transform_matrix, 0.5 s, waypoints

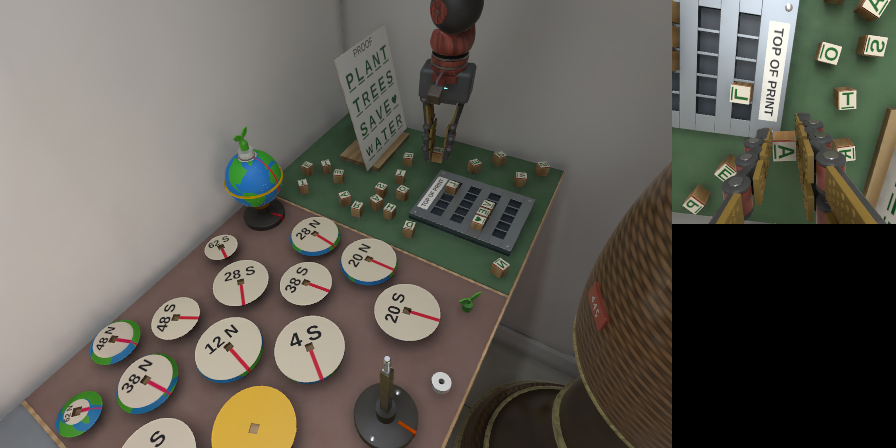R 418 -374 93, 0 0 -100, 98 -19 0, 21. Base. Camera 438 338 602, 21 -66 -72, -97 -21 -8
matrix: 0.189 0.982 0.003 0.418 0.982 -0.189 -0.003 -0.374 -0.002 0.003 -1.000 0.093; gripper: 0.021
base: 0.000 0.000 0.000

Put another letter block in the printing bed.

matrix: 0.372 0.928 0.004 0.393 0.928 -0.372 0.003 -0.300 0.004 0.003 -1.000 0.080; gripper: 0.013
